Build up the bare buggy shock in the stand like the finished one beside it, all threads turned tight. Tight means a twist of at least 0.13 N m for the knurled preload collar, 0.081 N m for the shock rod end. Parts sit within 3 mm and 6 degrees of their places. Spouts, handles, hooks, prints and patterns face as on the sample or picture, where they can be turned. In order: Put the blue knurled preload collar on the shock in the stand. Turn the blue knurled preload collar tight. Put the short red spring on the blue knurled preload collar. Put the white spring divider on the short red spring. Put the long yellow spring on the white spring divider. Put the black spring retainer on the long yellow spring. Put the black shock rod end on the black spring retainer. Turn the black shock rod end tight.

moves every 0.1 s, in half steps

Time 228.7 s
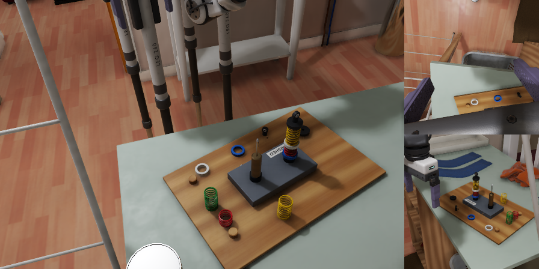C545 R463590435500600500583500555110e544568445

hold
B505499500
B518495500
B533491500
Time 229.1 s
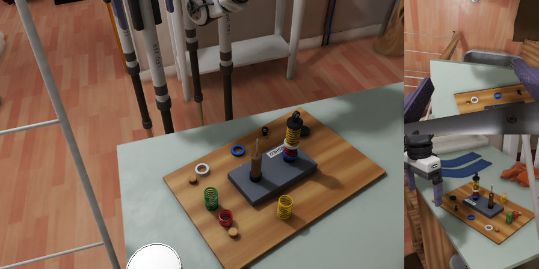C545 R464589431500600499583500555110e545568442

B542489501
B542490501
B531493500
B514496500
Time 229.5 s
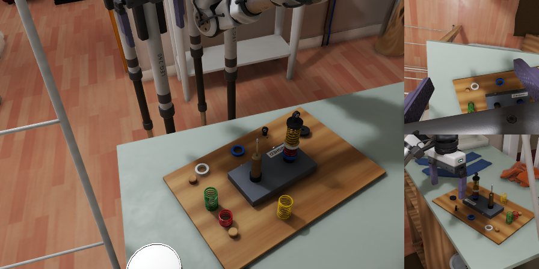C545 R470590414500600500583500555110e551568426

hold
hold
hold
hold
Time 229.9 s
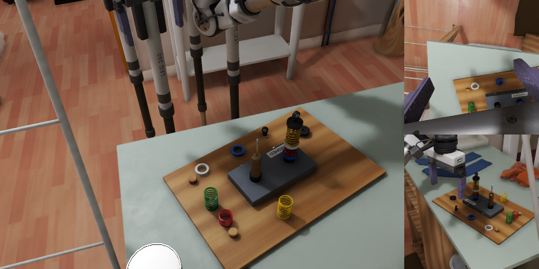C545 R470590415500600500583500555110e551568426

hold
hold
hold
hold
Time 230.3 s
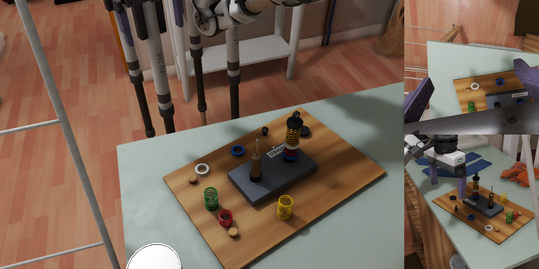C545 R469590415500600500583500555110e551568426

R514508489501494501500
R532518478503486503500
R552532465504472504500
R562542458508460506500
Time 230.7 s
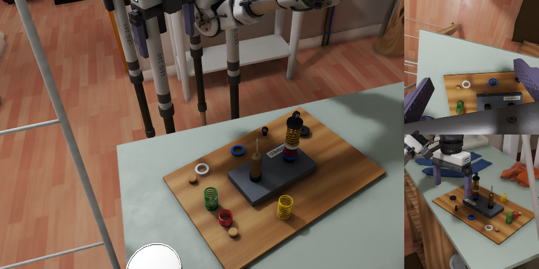C545 R478595410497600502574500568110e557572428

R566546456508450509500
R563546456508444512500
R558548459508440512500
R553550457507438513460
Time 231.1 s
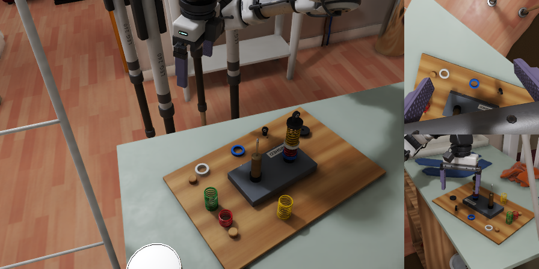C545 R491605400487599506539500592110e570581436

R551552460505438514460
R549554462502438514460
R546558462501438516460
R545562463498438516460
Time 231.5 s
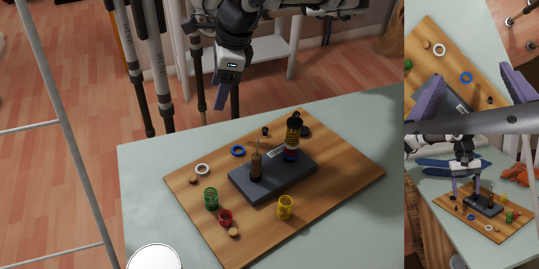C545 R502618392474597498492500600068e580590447

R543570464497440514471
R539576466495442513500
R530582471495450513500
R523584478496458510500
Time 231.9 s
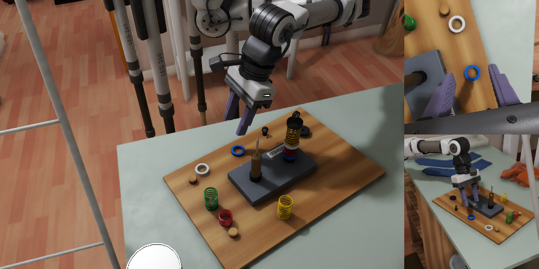C545 R510635385468593484453500588046e587599458

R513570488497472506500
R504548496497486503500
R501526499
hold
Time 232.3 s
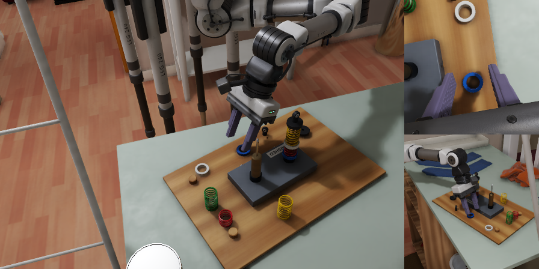C545 R511644384468593479445500583046e589605462

hold
hold
R504498502501486499500
R511496500501468499500
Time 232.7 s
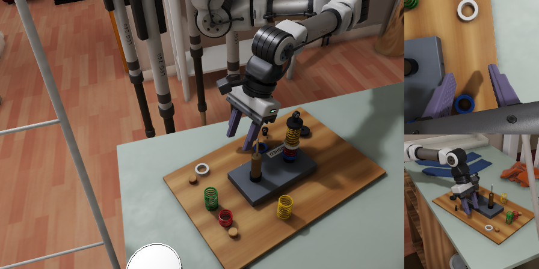C545 R511644384471593477439500579046e589604463

R514496500500452500500
R517498500500438500500
R520500500500430500500
R520500500500428500500
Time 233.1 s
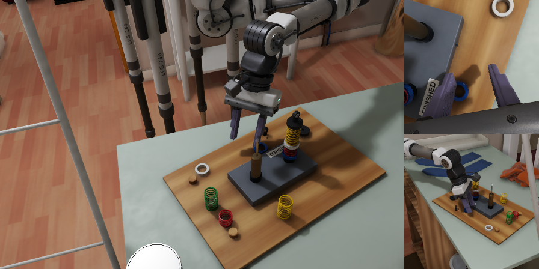C545 R515644384484593466410500543046e589595467

R518498502500428500500
R518498502500428500500
R520498503500428500500e483458488
R521500505500432500500e492492477
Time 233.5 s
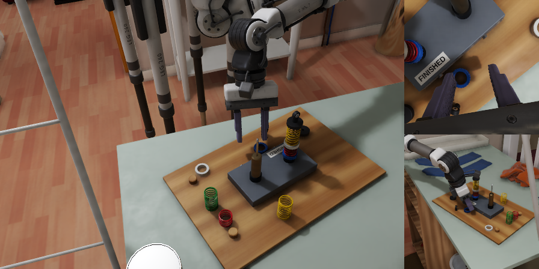C545 R520643385504593463400500490046e586584467

R517500503500448500500e498506477
R514500503500464500500
R508498503500482500500
hold
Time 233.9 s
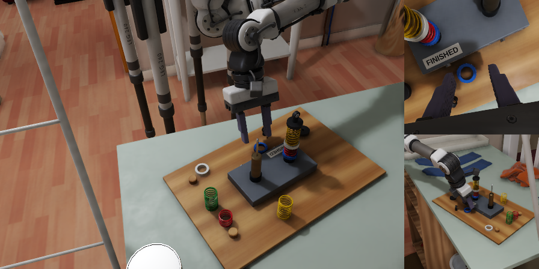C545 R522643386512593464405500468046e585584464

R500500500
R499502499500500500500
hold
R500500500
hold
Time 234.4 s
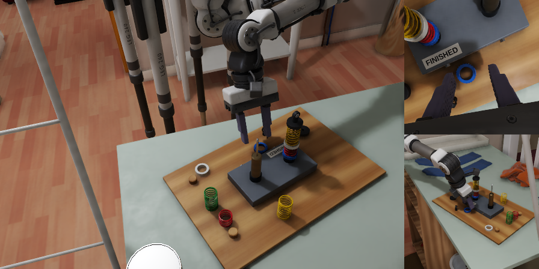C545 R522643386512593464405500468046e585584464

R507500502500494500500
R513498502500490500500
R514498500500490500500
R511500500500490500500
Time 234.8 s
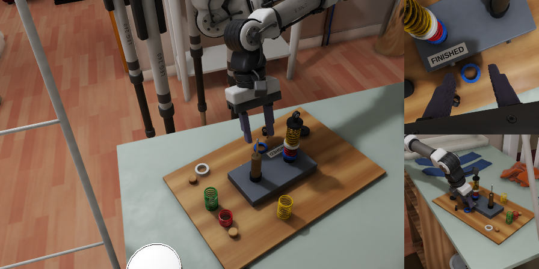C545 R524643386514593465407500463046e585583465

R507500502
R503500500
hold
hold
R500502500
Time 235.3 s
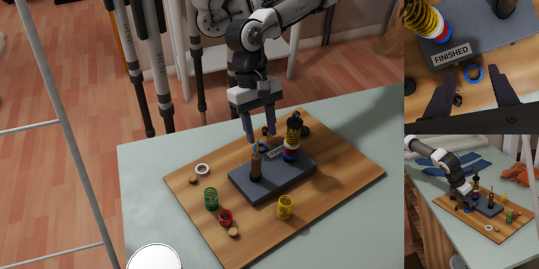C545 R525643386515593465408500460046e585583465

R500506497
R499510496
R499510496
R500510497
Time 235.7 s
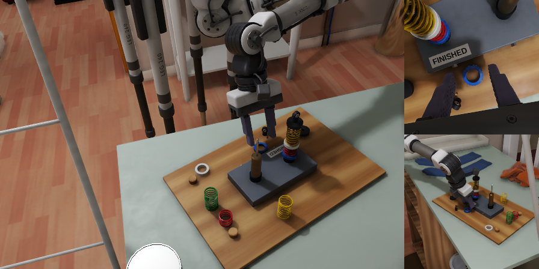C545 R525645385515593465408500460046e585584464

R500510497500498500500
R499512499
R500512500
R501510501
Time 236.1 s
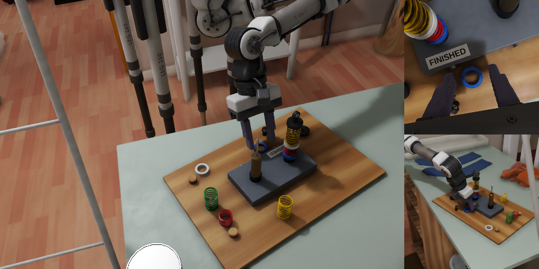C545 R525647385515593466408500460046e585584463

R501510501
R500512503
R500512503
R501510501
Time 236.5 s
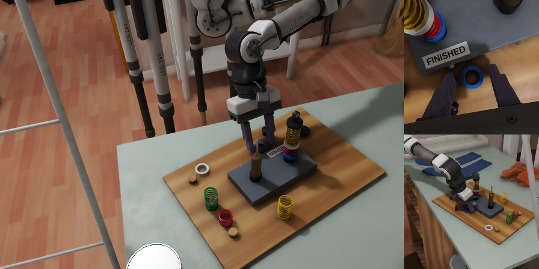C545 R525650385515593466409500460046e585585463

R500510500
R499510501
R500512503
R501512501
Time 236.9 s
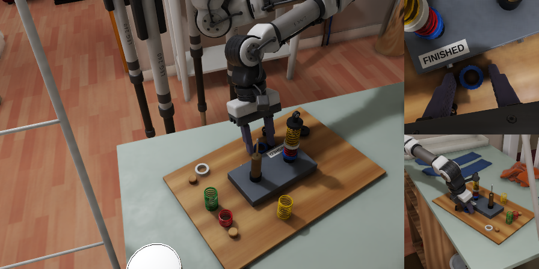C545 R525652386515593466408500460046e585586463

R501510501
R500500500
hold
hold
